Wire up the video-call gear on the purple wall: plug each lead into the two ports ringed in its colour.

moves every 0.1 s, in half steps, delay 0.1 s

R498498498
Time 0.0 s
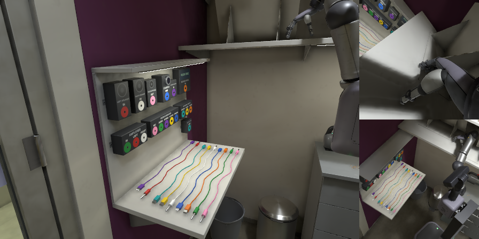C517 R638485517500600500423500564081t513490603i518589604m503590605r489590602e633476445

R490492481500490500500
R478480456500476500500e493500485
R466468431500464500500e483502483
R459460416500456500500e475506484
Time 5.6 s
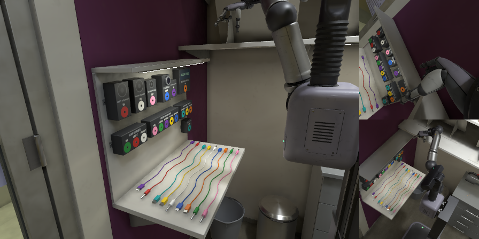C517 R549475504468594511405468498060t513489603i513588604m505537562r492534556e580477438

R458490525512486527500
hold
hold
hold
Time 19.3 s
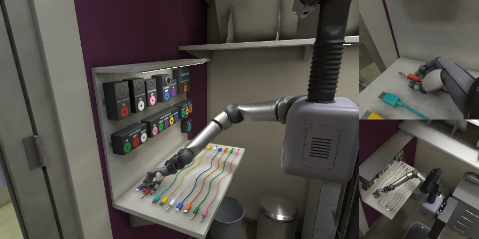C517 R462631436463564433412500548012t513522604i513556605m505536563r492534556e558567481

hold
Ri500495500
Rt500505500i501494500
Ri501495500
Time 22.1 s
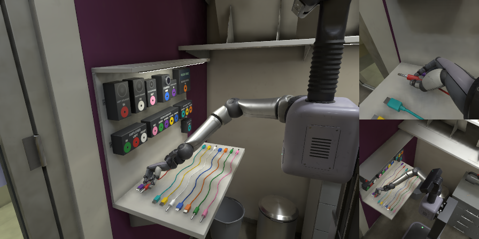C517 R462625436463564433412500548003t513527605i513550606m505537556r492535550e557561482

R508448497491528493500r500501499
R513444491489536489500m500501499
R515444485485542487500t501510497i501491497
R518446479485546487500
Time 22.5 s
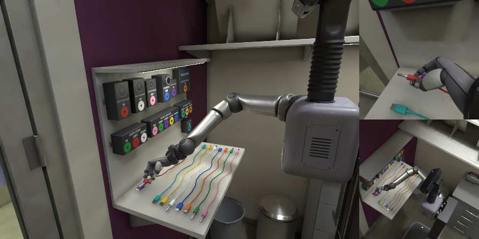C517 R463617436455562436422507562004t512527605i514549606m505537555r492536549e557553483

R520448478485546487500
R522450476485548487500
R526450478483548487500
R526450478483548487500
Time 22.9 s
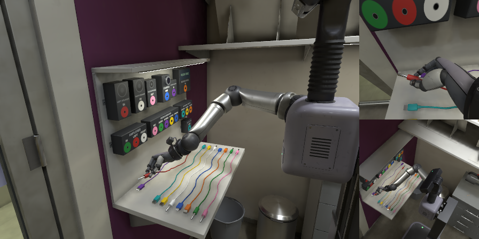C517 R465610433445560442438517576004t512528605i514549606m505538555r492536549e556547482

R528450478483548487500e491474487
R528450478485548487500
R530450480485548487500
R532450481485550489500
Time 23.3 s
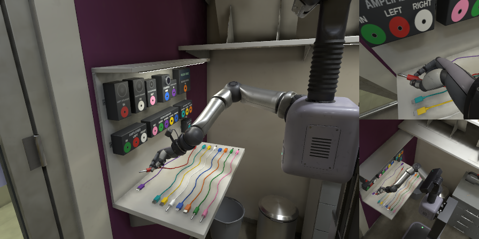C517 R469602431436560452460528587003t512528605i514549606m505538555r492536549e555543480

R532450481485550491500
R532452479485550493500
R530452480484550495500
R530452482482550494500
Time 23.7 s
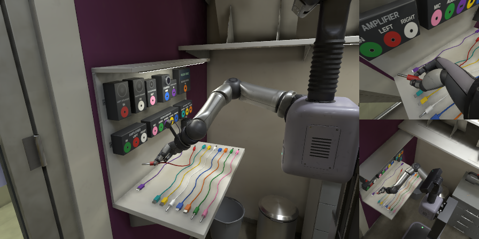C517 R474594428427560467489538592003t512528605i514549606m505538555r492536549e553538476

R525452486482550496500
R521450488482550498500
R515448493484550501500
R508448495484548501500t502509498
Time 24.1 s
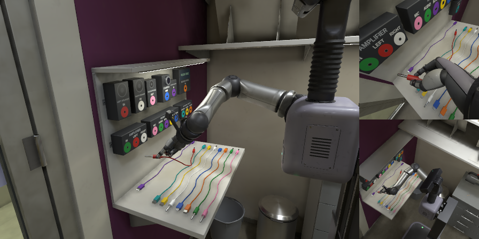C517 R477588427422559479511546588003t512528605i514549606m505538555r492536549e551535473

R496452502484548501500
R485456507484546501500
R473466512484542503500
R467476513486536503500
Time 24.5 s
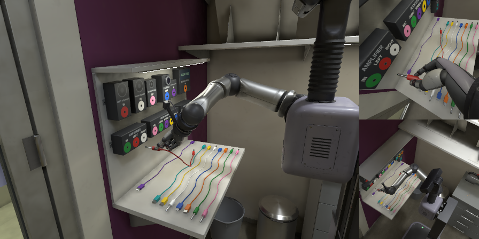C517 R476581428418557495532553579004t513527605i514549606m505538555r492536549e549533469

R473486512490526501500
hold
hold
hold
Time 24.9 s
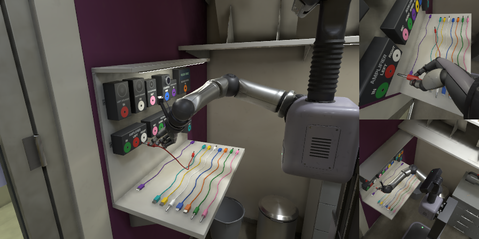C517 R472579431418557503542557571004t513527605i514549606m505538555r492536549e547533466

hold
hold
R490498505498500496500
R479496510497500494500
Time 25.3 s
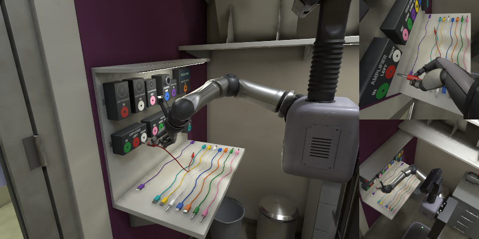C517 R472578431418557503542557570004t513527605i514549606m505538555r492536549e546533465

R473496514497500492500
R473498514
R479502510498500498500t503510497
R485502507
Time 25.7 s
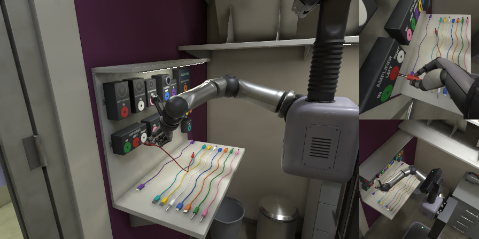C517 R468578433420560502544557570004t513527605i514549606m505538555r492536549e546534464

R490504505
R492502503
R492500503
R492498501
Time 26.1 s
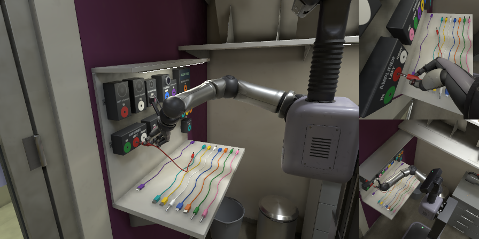C517 R466579434420560502544557569003t514528605i514549606m505538555r492536549e545534464

hold
hold
R500498500
hold
hold
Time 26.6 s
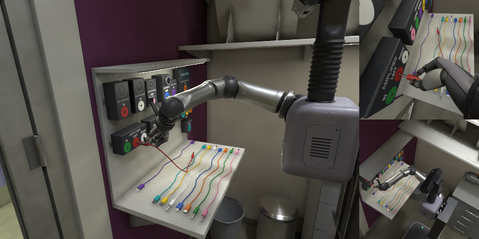C517 R465579434420560502544557569003t514528605i514549606m505538555r492536549e545535464

Rt501509497
Rt501511497i501489496
R494498501t501516495i502484494
R486498505t502518494i503482493m500500499r500500499
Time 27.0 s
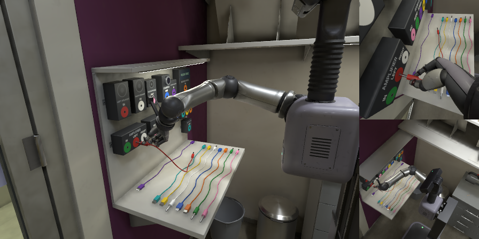C517 R465579434420560502544557569003t513528605i513549606m505538555r492536549e545535464

R479500508
R475500510m500500498
R473500510t503520493i503481492r500501499
R471500512t504523491i504477489
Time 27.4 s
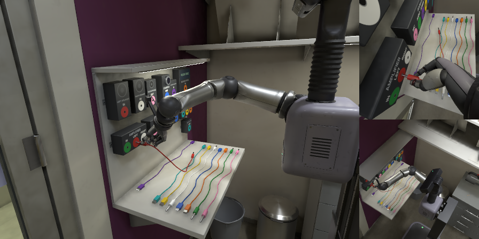C517 R463579435420560502544557569003t512528605i513549606m505538554r492536548e544535463

R469500511t504525489i503474487
R469500511t507527487i501471483
R471502510t509530485i504468481
R475504508t511533482i507466478
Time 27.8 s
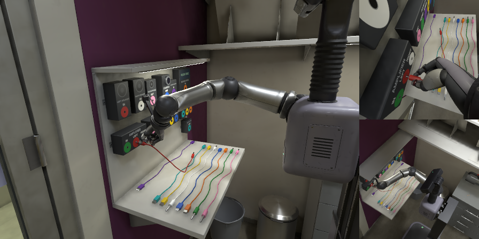C517 R460578437420560502544557569001t509530604i514549606m505538553r492537547e543536461

Ri507466479
hold
Rt512532482i508467480
hold
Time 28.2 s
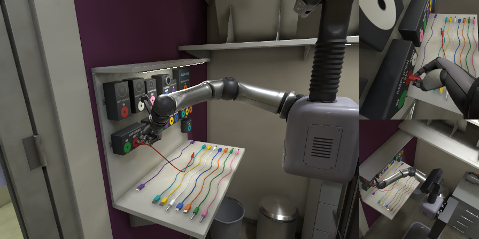C517 R459578437420560502544557569000t509530604i513549606m505538553r492537547e543536460

hold
hold
R496504498
R502504496t509525489i505474487
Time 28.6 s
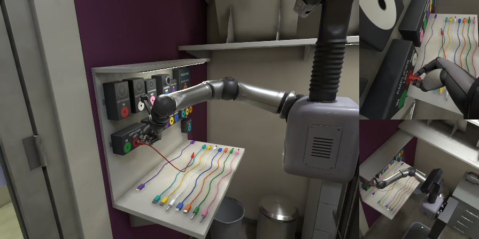C517 R459578437420560502544557569001t509530604i513549606m505538553r492537547e543536460

R504502496t503509497i501490497
Rt499500500i500501500
Rt499498500i499502500
Rt500498500i500503500
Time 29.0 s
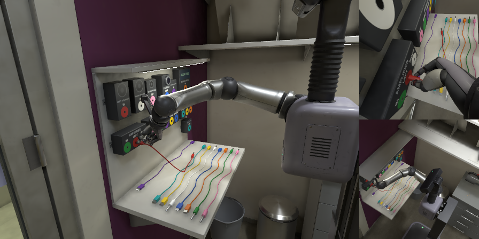C517 R459578437420560502544557569003t509528604i513550606m505538553r492537547e543535461

Rt500497499i499504499
Rt502494500i500507499m500499504r500498503
Rt503495500i500505499r500497505
Rm500499507r500498506
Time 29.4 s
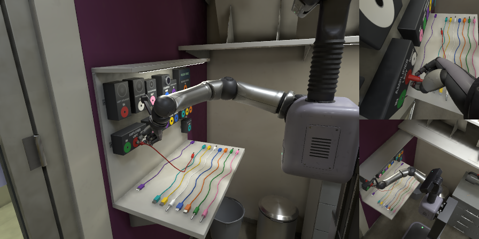C517 R459579437420560502544557569009t509525604i513554605m505537553r492536548e543536461

Rt502499500m500500504r500499505
R504496498i500499500
R518484502504496496500m500500502r500500502
R534468507511490491500
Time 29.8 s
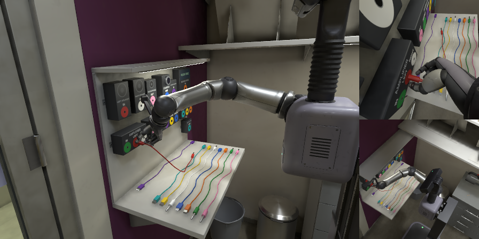C517 R459579437420560502544557569013t512522604i513557605m505537559r492534554e544535462

R543452518517482483500m500500502r500500501e526472526
R546444530522476478500t500503500i500497500m500500502
R542448544524470474500t500504499
R542458552526468472500t501515496i502487496m500500499r500500498
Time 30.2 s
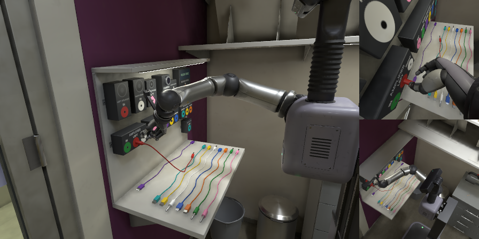C517 R464573439424565500542549576012t513522604i513556605m506536561r492534555e546532464

R544476554528466472500t500502500i500498500m500500501r500500501
R544492554529466470500t502512497i502488496m500500499r500500499
R544508552529466470500t500494502i499505502m500500501r500500501
R544520548529466470500t501506498i501494498m500500499r500500499
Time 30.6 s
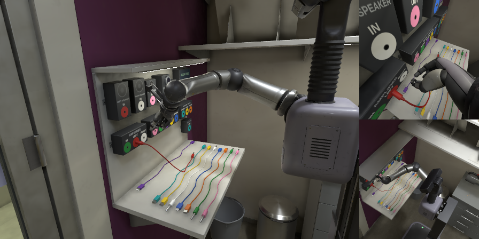C517 R471569447434575498534532589000t513530603i514549604m506536562r492534555e552528470

R542528544527464470500t499492502i498508502m500500501r500500501
R541534540527464470500
R539538537527462470500
R537540535526462472500
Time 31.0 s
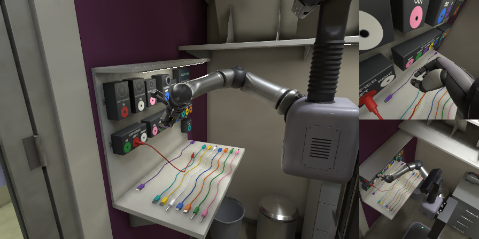C517 R478573455447585499520514597003t513528603i513551604m506536562r492534555e557527475

R537542533524462472500i500501501
R535542531524462472500
R536544529522462472500
R534544529524462472500
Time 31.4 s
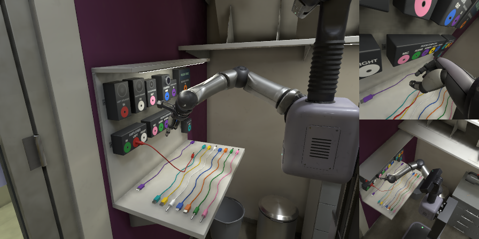C517 R484580461460592501501499600008t513525604i513554605m506536562r492534556e561527480

R534544527524460472500
R532544527524460472500e522512522
R530544525524460472500
R528544524524462472500
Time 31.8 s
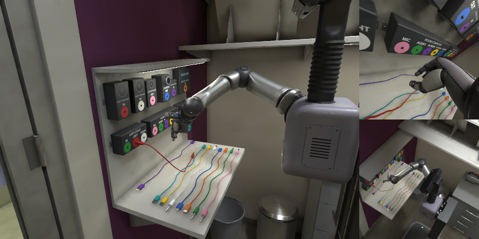C517 R489587465473596506479488597008t513525604i513554606m506536562r492534556e565528483

R528544524524462472500
R526542522526462474500
R526540522526462474500
R526540522528462474500
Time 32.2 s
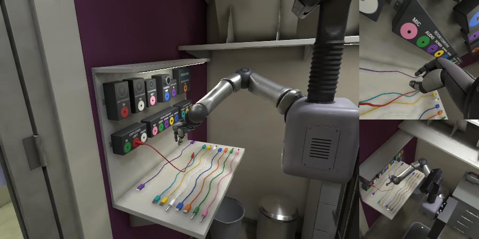C517 R494594470485598515457480588008t513525604i513554606m506536562r492534556e567529485

R524538524528464472500
R524538524528464472500
R524536526528464472500
R524534528528464472500
